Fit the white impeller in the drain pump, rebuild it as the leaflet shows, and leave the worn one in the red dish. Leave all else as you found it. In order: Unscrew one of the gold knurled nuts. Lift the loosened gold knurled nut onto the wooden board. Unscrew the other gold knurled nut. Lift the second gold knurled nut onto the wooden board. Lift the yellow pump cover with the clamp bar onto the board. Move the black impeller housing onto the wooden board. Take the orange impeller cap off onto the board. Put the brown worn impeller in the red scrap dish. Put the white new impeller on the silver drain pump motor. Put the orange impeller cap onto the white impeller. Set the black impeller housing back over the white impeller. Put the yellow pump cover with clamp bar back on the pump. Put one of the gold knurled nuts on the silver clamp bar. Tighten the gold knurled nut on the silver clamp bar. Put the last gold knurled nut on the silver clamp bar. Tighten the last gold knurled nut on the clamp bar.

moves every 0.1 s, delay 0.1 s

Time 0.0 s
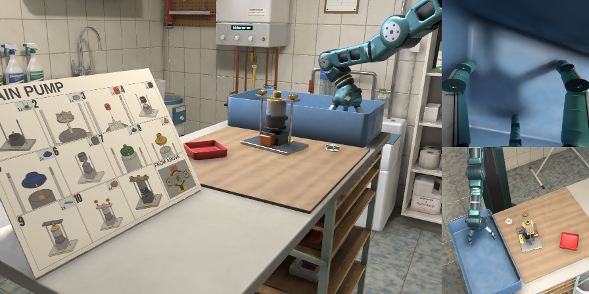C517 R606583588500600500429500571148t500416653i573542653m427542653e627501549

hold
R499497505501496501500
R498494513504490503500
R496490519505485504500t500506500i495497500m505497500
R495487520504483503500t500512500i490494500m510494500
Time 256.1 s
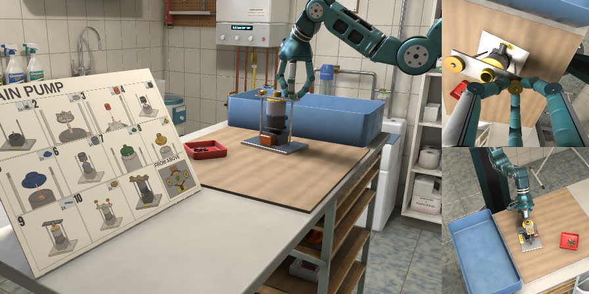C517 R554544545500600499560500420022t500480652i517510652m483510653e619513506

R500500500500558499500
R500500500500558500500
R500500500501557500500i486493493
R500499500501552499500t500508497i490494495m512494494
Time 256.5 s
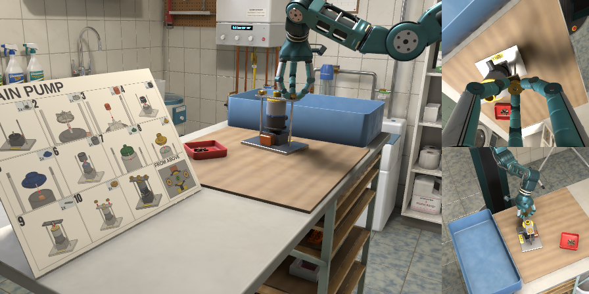C517 R554544545500600499482499402022t500480652i516510652m483510653e610504505

R500499500500534499500t500502499i496498498m504498498
R500499500500513500500t500499500i501500500m499500500
R500500500500485500500t500499500
R500500500500462500500t500498500i501501500m499501500
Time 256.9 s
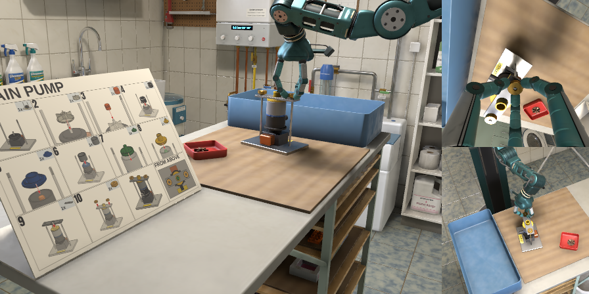C517 R553544545500600500436500423024t500479652i518510652m483510653e604493508

R501500500499449500500t500498500i501501500m498501500
R501500500500443500500t500497500i503501500m497502500
R501500500500441500500t500498500m497502500
R501500501500441500500t500503500i497499500m504498499
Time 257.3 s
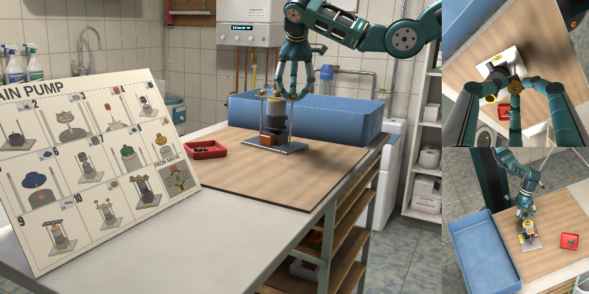C517 R554544545500600499496499400029t500476652i519511652m480511653e612505505

R501500501500443501500t500505500
R500500501500448501500t500505500i496497500m505497500
R500500501500466501500t500499500i495497500m501500500
R500500500500488501500t500503498i496498498m504498498
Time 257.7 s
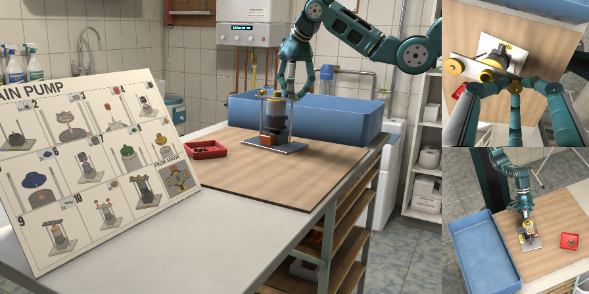C517 R554544545501600500570500429025t500479653i518510653m482510653e620513507

R500501500500516500500t500507497i491495495m510494495
R500501500500538500500t500508497i490494495m511494495
R500500500500551500500i491495495
R500500500500557500500t500507497i491495495m510494495
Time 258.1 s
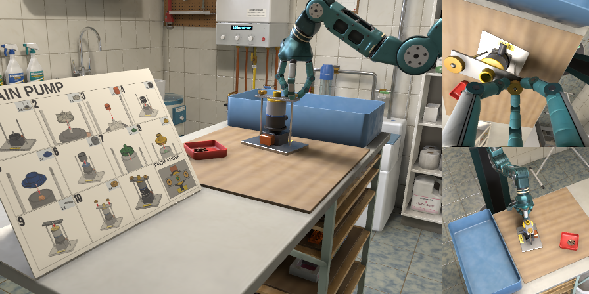C517 R554544545500600500560500420023t500480652i517510652m483510652e619513506

R500500500500558499500t500508497i489494495m512493494
R499500500500558499500t500510496i488493494m513493493
R499500500500557500500m514492493
R500499500501552500500t500507497i490495495m510494495
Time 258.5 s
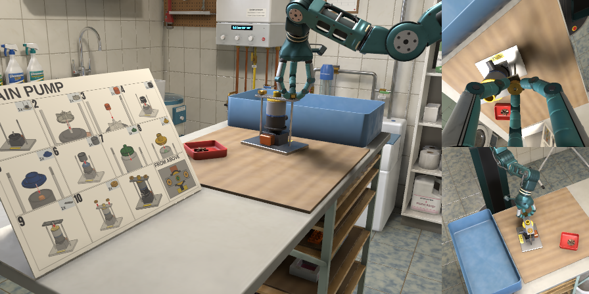C517 R554544545500600499481499402022t500480652i516509652m483510652e610503505

R500499500501534499500t500502499i497498499m503498499
R500499500500516499500t500499500i501500500m499500500
Rt500498500i501501500m499501500
Rt500498500i501501500m498501500
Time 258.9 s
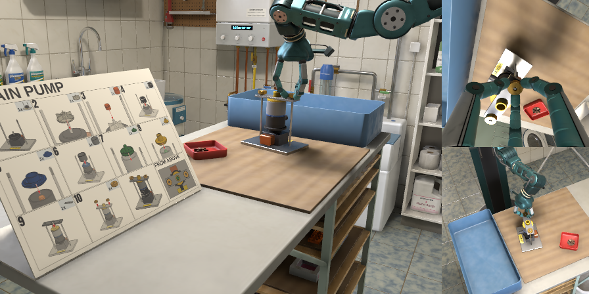C517 R554544545501600500435501424024t500479652i517510652m482510653e604492508

Rt500498500i502501500m498501500
Rt500498500i502501500m498501500
R500500500500497500500i502501500m498501500
R500500500500480501500t500499500i502501500m498501500
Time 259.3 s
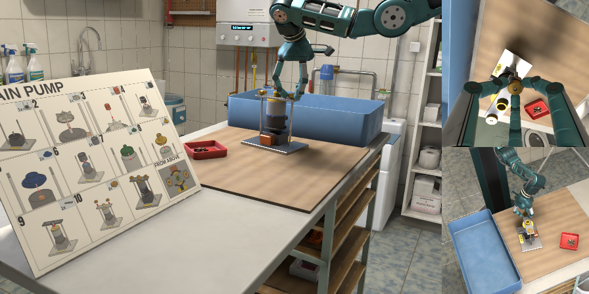C517 R554544545500600500435500424029t500477652i519511652m480512653e603492508

R500501500500461501500t500499500i502501500
R501501500500449500500t500499500
R501500500500444500500
R501500500500442500500
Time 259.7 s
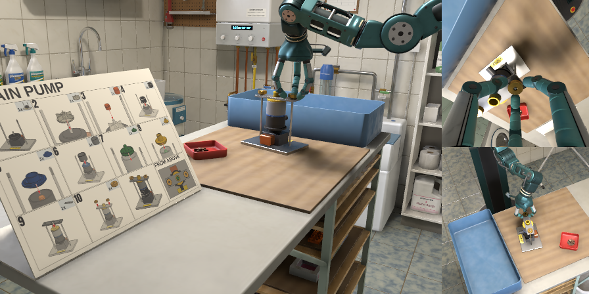C517 R553544545500600499476499403033t500475652i521512652m478513653e609502505

R501500500500441500500t500502500i498499500m503498500
R500500501500443500500t500504500i496498500m505497500
R500500501500448501500i496498500
R500500501500466501500t500504501i496497500m505497500
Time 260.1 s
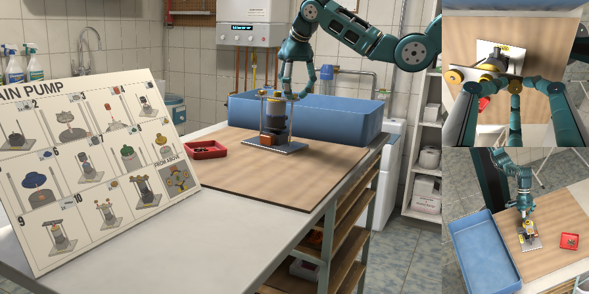C517 R554544544501600500556499417029t500477652i520512653m480511653e619512506

R501500501500488501500t500504501i495497500m505497500
R501500500500515500500t500502500i500500499m501499499
R501501500500538499500t500504498i494497497m507496497
R500501500500551499500t500508495i490494494m512493493
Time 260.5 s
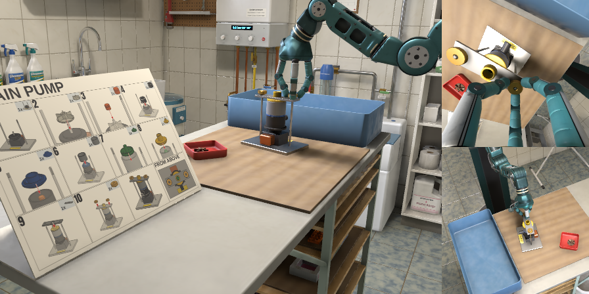C517 R554544545500600500572500431024t500480654i518510653m482510654e621514507

R500500500500557500500t500512494i486492493m516491491
R500500500500559500500m515491492
R500500500501558500500
R500499500501557499500
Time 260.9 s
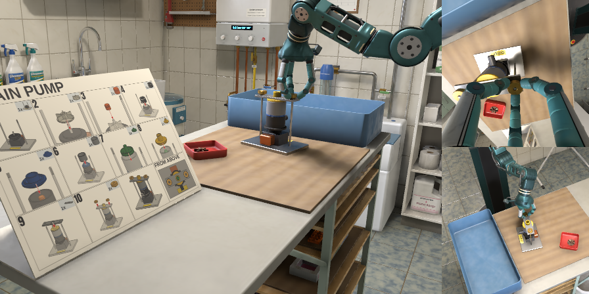C517 R554544545500600499502499400022t500480652i516510652m484509652e613507505

R500499500500552499500t500508497i490494496m511494495
R500499501500535500500t500503499i497498499m504498499
R501499500500512500500t500499500i501500500m499500500
R501499500500485500500t500499500
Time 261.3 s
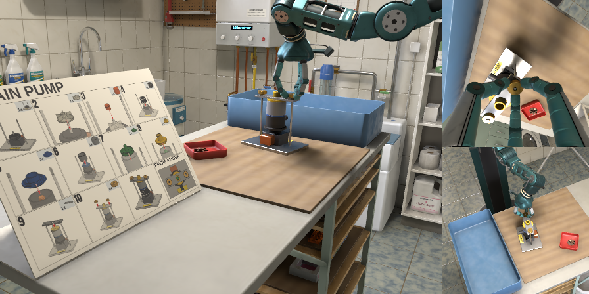C517 R553544545500600500437500422023t500480652i517510652m483510653e604493508

R500500500500462500500t500498499i501501499m499501499
R500500500500448500500t500498499i502501499m498501499
R500500500500443500500t500496500i503502500m497502500
R501500500500442500500t500497500
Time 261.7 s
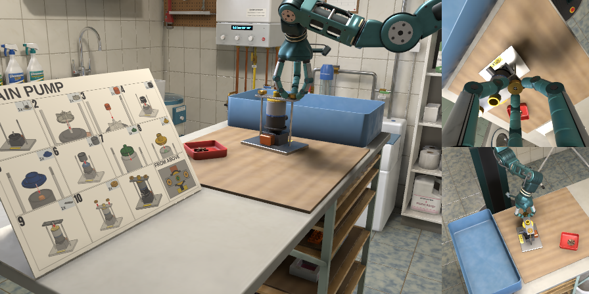C517 R553544545500600499476499403027t500477652i519511652m481511652e609502506

R501500500500442500500t500502501i499499501m503499500
R501500501500443501500i497498501m505497500
R500500501500448501500t500504500i496498500
R500500501500465501500t500506500i495497500m505497500
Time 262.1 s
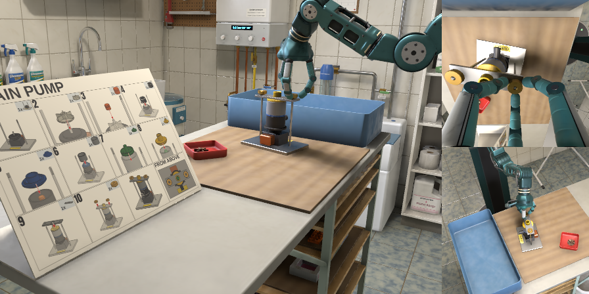C517 R554544544501600500556499417028t500477653i520511653m482511653e619512506

R500500501500488501500t500502499i498499499m502499499
R501501500500515500500t500504498i493496497m508496496
R501501500500538499500t500508496i488493494m513493493
R500500500500552499500t500511495i486492492m516491491
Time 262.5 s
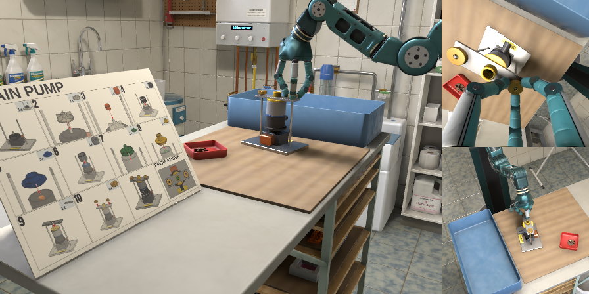C517 R554544545500600500572500431024t500480652i518510653m483510653e621514507

R500500500500557500500i487493493m515492492
R500500500500558500500
R500500500500558500500
R500499500500557500500
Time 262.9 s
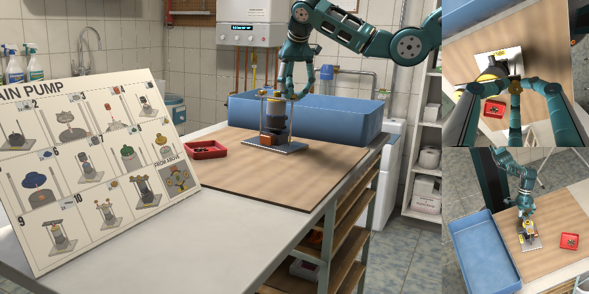C517 R554544545500600499502499400022t500480652i517510652m484510652e613507505

R500499500501552499500t500507497i490495495m511494495
R500499500501535499500t500502499i497498498m504498498
R501499500500512500500t500499500i501500500m499500500
R500499500499484500500t500499500m499501500
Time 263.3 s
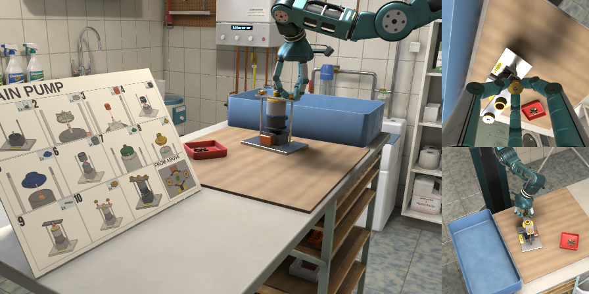C517 R554544545500600500437500422023t500480652i517510652m483510653e604493508

R500500500499462500500t500498500i501501500m499501500
R500500500500449500500t500498500i502501500m498501500
R501500500500443501500t500497500i503502500m497501500
R501500500500442501500
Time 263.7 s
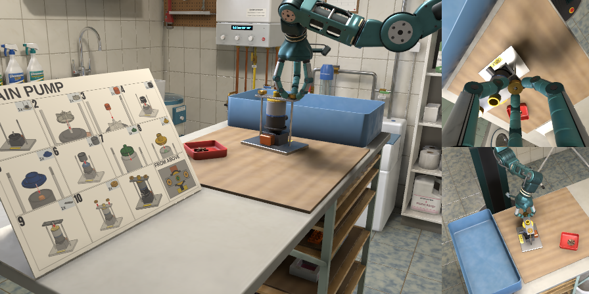C517 R553544545500600499476499403028t500477652i519511652m481511653e609502506

R501501500501442500500t500502500i497498500m503498499
R501500501501443500500t500504500m505497500
R501500501500448501500t500504500i496497500
R500500501500466501500t500499500i495497500m502499500
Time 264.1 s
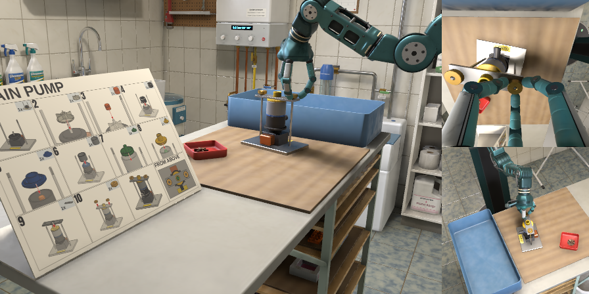C517 R554544545501600500556499417026t500478652i519511653m482510653e619512506

R500500501500488500500t500503499i496498498m505497497
R500500500500515500500t500507497i491495495m510494495
R500500500499538500500t500508497i490494494m511494494
R500500500499551500500i491495495
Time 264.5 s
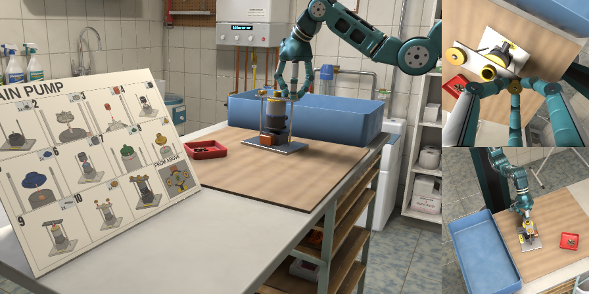C517 R554544545500600500572500431023t500479652i517510652m483510653e621514507

R500500500500557500500i491495495
R500500500501559499500t500508497i489494495m512493494
R500500500501559499500t500509496i488493494m513492493
R500499500500557500500m514492493
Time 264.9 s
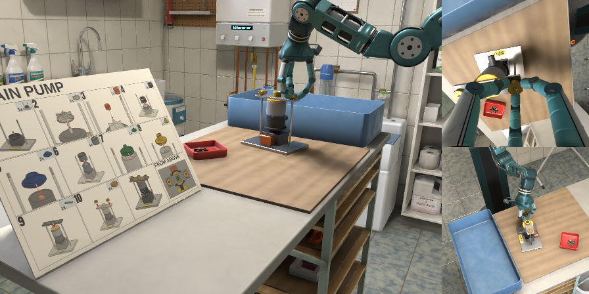C517 R554544545500600499502499400022t500480652i516509652m483510652e613507505

R500499500500552500500t500507497i491495496m511494495
R500499501500534499500t500502499i497498498m504498498
R500499501500516499500t500499500i501500500m499500500
R500499500500505500500t500498500m499501500
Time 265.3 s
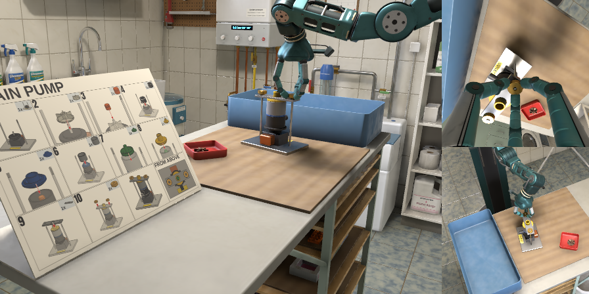C517 R554544545500600500438500422023t500480652i517510652m483510652e604493508

Rt500498500i501501500m498501500
Rt500498500i502501500m498501500
Rt500498500
R500500500500496500500i502501500m498501500
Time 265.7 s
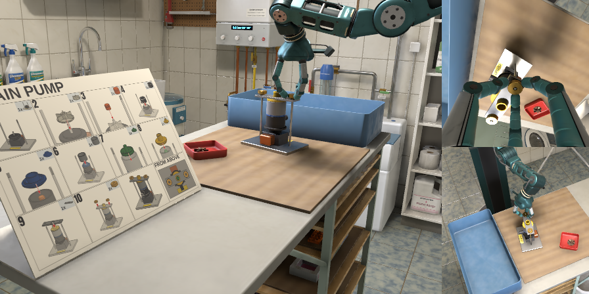C517 R554544545500600500434500425029t500477652i519511652m480511653e603492508

R500500500500480500500i502501500m498501500
R500501500500461500500
R501501499500448500500t500499501
R501500499500444501500
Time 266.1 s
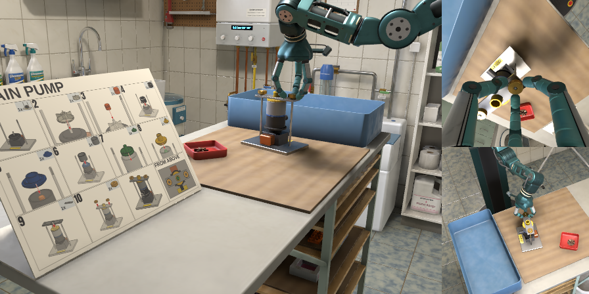C517 R553544545500600500467500406032t500476652i521512652m479512653e607498506

R501500500500442501500
R501500501500442500500t500503500i498499500m503498500
R501500501500443500500t500506500i496498500m505497500
R500500501500448500500t500506500
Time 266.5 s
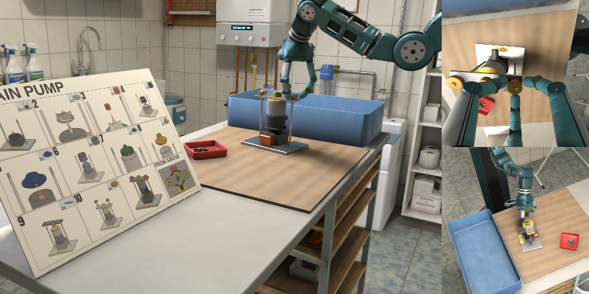C517 R554544544501600500547499412030t500477653i520512652m480512653e617511505

R500500501500466501500t500503500i496498500m505497500
R501500500500488501500t500502499i499499500m502499499
R501500500500515500500t500505497i494496497m507496496
R501500500500537500500t500510495i489494494m512493493
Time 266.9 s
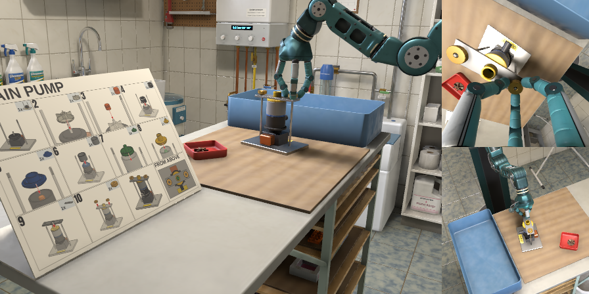C517 R554544545500600500576500435025t500479653i518511653m482510653e621514507

R500500500500551500500t500511495i489494494m513493493
R500500500500557500500i489494495m513493494
R500499500500559499500t500511496i488493494m514492493
R500499500500559499500
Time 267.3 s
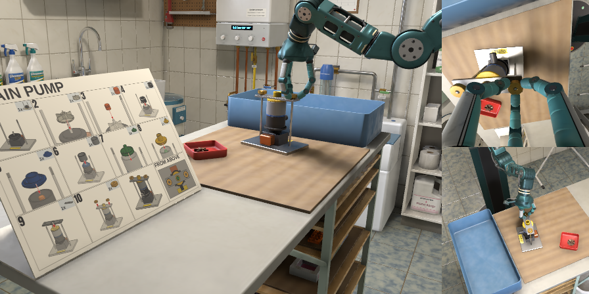C517 R554544545500600499513499401022t500481652i517510652m483510652e616509505

R500499500501557499500
R500499500501552500500t500508497i491495496m511494495
R500499500500534500500t500503499i497498499m504498499
R501499500500513500500t500499500i501500500m499500500
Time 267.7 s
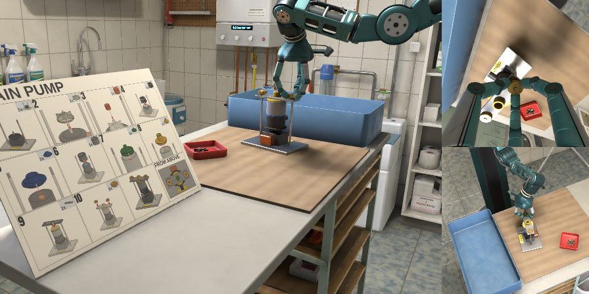C517 R554544545500600500440500420022t500481653i517510652m483510652e605496507

R500499500500485500500t500499500m499501500
R500500500500462500500t500498499i501501499m499501499
R500500499500448500500t500498499i502501499m498501499
R501500499500443500500t500497500i503502500m497502500
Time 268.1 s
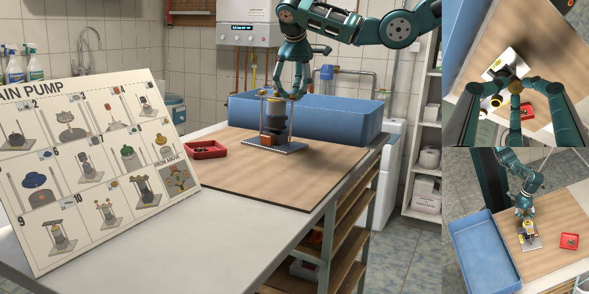C517 R553544545500600500466500406027t500478652i519511652m481511652e607498506

R501500500500442500500t500497500i502501500
R501500501500442500500t500502500i499500501m502499500
R500500501500443501500t500505500i497498501m504498500
R500500501500448501500
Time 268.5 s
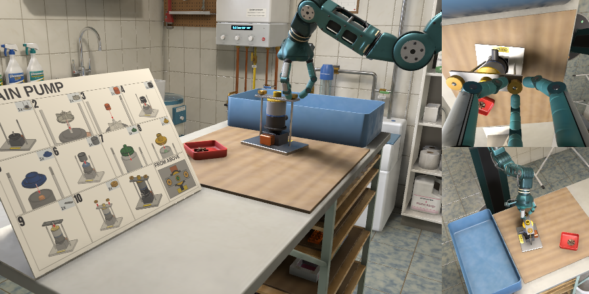C517 R554544544501600500547499412030t500477652i521512652m480511652e617511505

R501500501500465501500t500499500i496498500m504498500
R501500501500488500500t500501500i499499500m501500500
R501501500500516500500t500505498i494497497m506496497
R500501500500538500500t500510496i489494494m511494494
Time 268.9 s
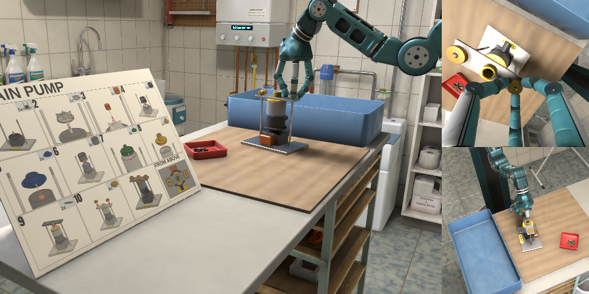C517 R554544545500600500576500435025t500479653i518510653m482511653e621514507

R500500499500551500500i491495496m510494495
R500500500500556500500i490495495m511494495
R500500500500559499500t500510496i489494495m512493494
R500499500500559499500t500511496i488493494m513492494
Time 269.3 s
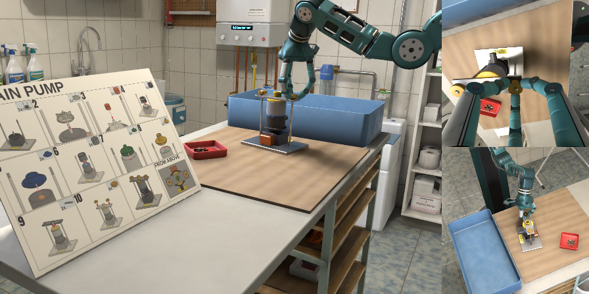C517 R554544545499600499514499401023t500480652i517510652m483510652e616510505

R500499500500557499500m513492493
R500499500501552500500t500508497i491495496m510494495
R500499500501535500500t500502499i497498499m503498499
R500499500500513500500t500499500i501500500m499500500
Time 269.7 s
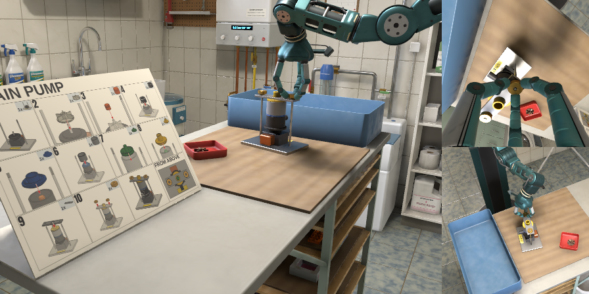C517 R554544545500600500440500420023t500480652i517510652m483510652e606496507

R500500500499485500500t500498500m499501500
R500500500499462500500t500498500i501501500m498501500
R500500500500448500500t500498500i502501500m498501500
R500500500501443500500t500498500i502501500m498501500
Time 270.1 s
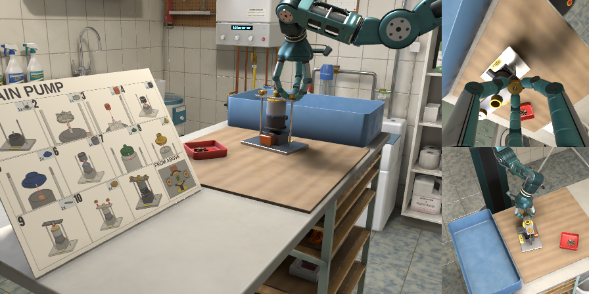C517 R554544545500600499466499406027t500478653i519511652m481511652e607498507

R501500500501442500500
R501500500500442500500t500503500i498499500m503499500
R501500501500443501500t500505500i496498500m504498500
R501500501500448501500t500505500m504498500
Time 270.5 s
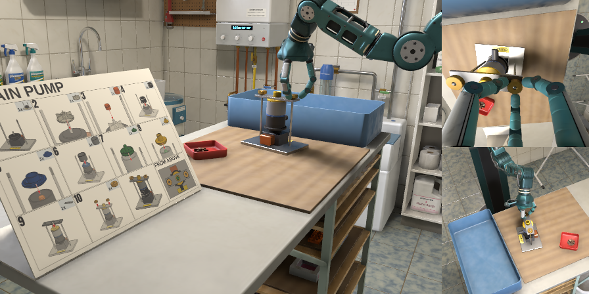C517 R553544544501600500547499412028t500478653i519511652m481511652e617511505

R500500501500465501500t500500499i499499500m504497500
R500500500500488500500t500504498i496498498m504498498
R500501500500516500500t500508497i491495496m510494495
R500501500500538500500t500511496i488493494m513493493
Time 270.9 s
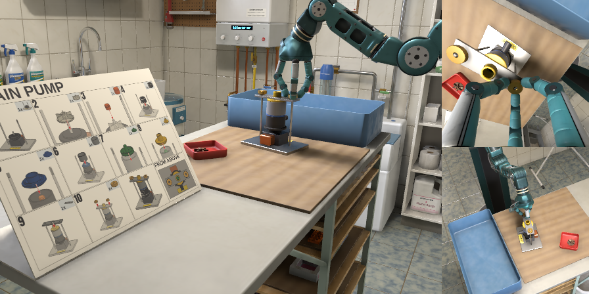C517 R554544545500600500576500435024t500479652i518510652m482510653e621514507

R500500500499551500500t500509497i490494495m511494495
R500500500500557500500i489494495m511494495
R500500500500559499500t500510496i488493494m512493494
R500500500500559499500t500510495i487492493m514492492
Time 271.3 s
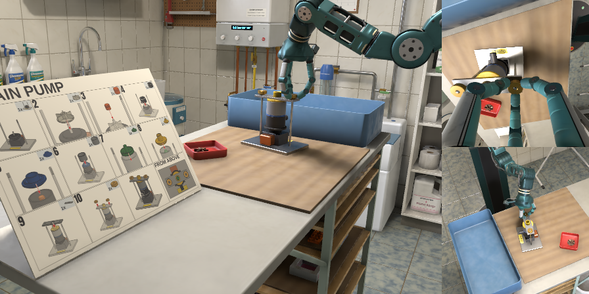C517 R554544545500600499513499401022t500481652i517510652m483510652e615509505

R500500500500557499500
R500500500501552499500t500508497i490494495m510494495
R500499500501534500500t500503499i497498499m503498499
R500499500500516500500t500499500i501500500m499500500
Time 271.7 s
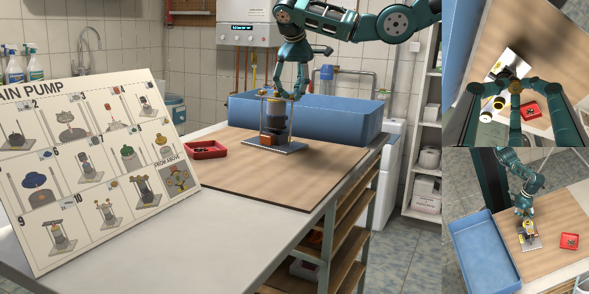C517 R554544545500600500440500420022t500480652i517510652m483510652e605495507

Rt500499500i501501500m499501500
Rt500498500i501501500m498501500
Rt500498500i502501500m498501500
Rt500497500i503502500m497502500
Rt500497500
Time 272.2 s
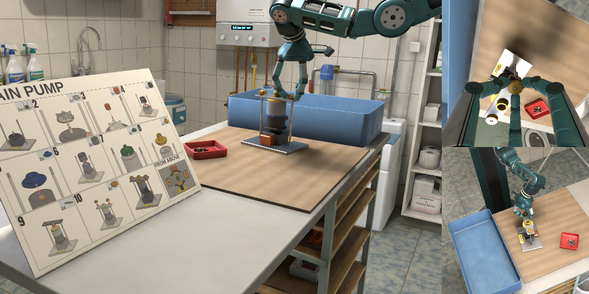C517 R554544545500600500434500425028t500477653i519511652m480511653e603492508

R501500500500497500500
R500500500500480500500
R500500500500461500500
R500500499500449500500
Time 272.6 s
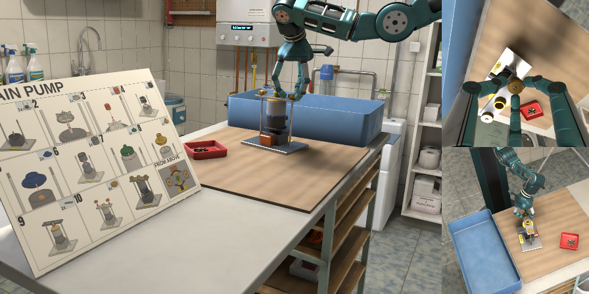C517 R553544545500600499450500414033t500475653i522512652m478513653e605495507

R501500499500444501500
R501500500500441501500
R502500501500441500500t500503500i498499500m503498500
R501500501501443500500t500505500i496498500m505497500
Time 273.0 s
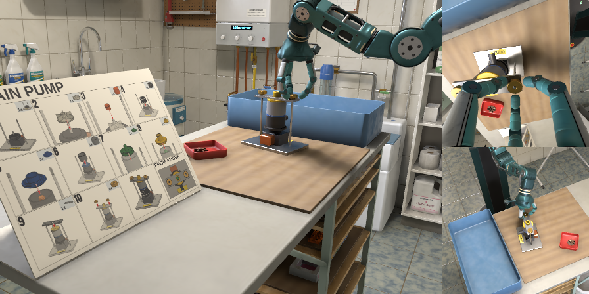C517 R553544544500600499529499404034t500475653i522512652m478513653e614508505

R500501501501449501500t500505500i496498500
R500500501500466501500t500505500i496498500m505497500
R501500501500488500500t500501500i496497500m505497500
R501500500500515500500t500503498i496498498m505497497
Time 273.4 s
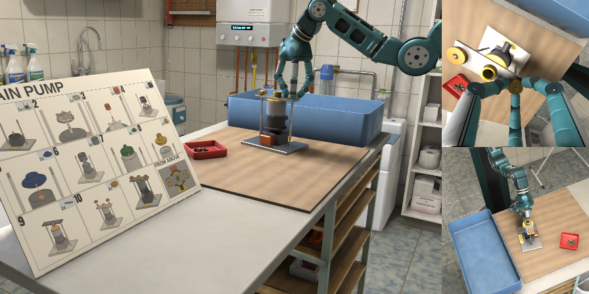C517 R553544545500600500578500437025t500480653i518511653m482510653e621514507

R501501499499538500500t500507496i491495495m510494494
R500501500499551500500t500512495i487493493m515492492
R500500500500557499500t500512495
R500499500501558499500
